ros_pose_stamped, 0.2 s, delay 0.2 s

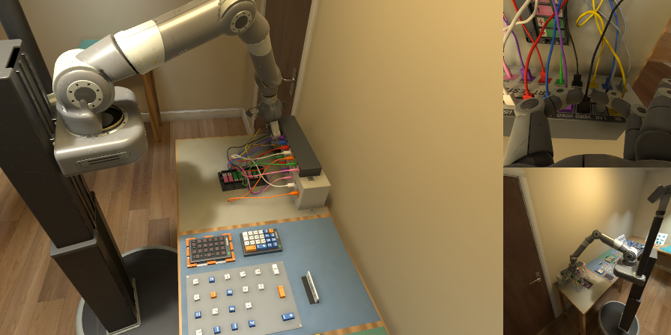R 686 192 950, 18 1 -98, 11 99 3, 11, tips 0 -18 158, 30 124 158, 0 16 160, -30 124 158. Base. Camera 150 -727 1716, 33 66 -68, 92 -39 7
pose: {position: {x: 0.6860, y: 0.1919, z: 0.9498}, orientation: {x: 0.058, y: 0.994, z: 0.009, w: 0.089}}
gripper: {position: 0.0109}
thumb: {thumb_x: 0.0000, thumb_y: -0.0183, thumb_z: 0.1581}
index: {index_x: 0.0303, index_y: 0.1236, index_z: 0.1581}
middle: {middle_x: 0.0000, middle_y: 0.0159, middle_z: 0.1596}
ring: {ring_x: -0.0303, ring_y: 0.1236, ring_z: 0.1581}
base: {forward: 0.0000, left: 0.0000, turn_left: 0.000}

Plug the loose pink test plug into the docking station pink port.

pose: {position: {x: 0.6871, y: 0.1913, z: 0.9489}, orientation: {x: 0.058, y: 0.994, z: 0.009, w: 0.089}}
gripper: {position: 0.0011}
thumb: {thumb_x: 0.0000, thumb_y: -0.0124, thumb_z: 0.1581}
index: {index_x: 0.0303, index_y: 0.1240, index_z: 0.1572}
middle: {middle_x: 0.0000, middle_y: 0.0119, middle_z: 0.1606}
ring: {ring_x: -0.0303, ring_y: 0.1246, ring_z: 0.1571}
base: {forward: 0.0002, left: 0.0000, turn_left: 0.000}
